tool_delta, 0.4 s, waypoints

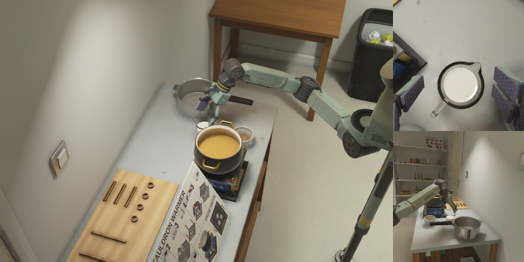R 30 1383 1420, -46 86 -20, -41 0 91, 94. Base. Camera 1506, 0 72 69, 100 1 0

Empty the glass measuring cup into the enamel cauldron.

R474504558499499504500 B500500500
